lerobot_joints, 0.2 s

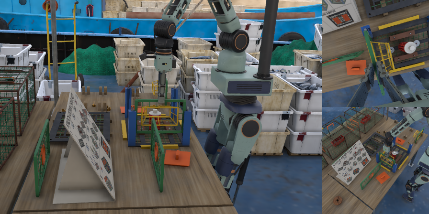R joints -22 28 18 110 -13 44 47, 398 270 212, 1 0 -100, 0 -100 0, 9. Torso joints 442. Base. Camera 610 1841 681, -13 -94 -31, -99 12 4
{"j1.pos": -21.9, "j2.pos": 27.6, "j3.pos": 18.0, "j4.pos": 110.4, "j5.pos": -12.6, "j6.pos": 43.7, "j7.pos": 47.1, "grip.pos": 6, "t1.pos": 442.3, "forward.pos": 0.0, "left.pos": 0.0, "turn_left.pos": 0.0}

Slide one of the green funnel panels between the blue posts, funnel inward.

{"j1.pos": -22.9, "j2.pos": 30.5, "j3.pos": 16.8, "j4.pos": 111.2, "j5.pos": -14.0, "j6.pos": 40.0, "j7.pos": 48.3, "grip.pos": 0, "t1.pos": 442.4, "forward.pos": 0.0, "left.pos": 0.2, "turn_left.pos": 0.0}
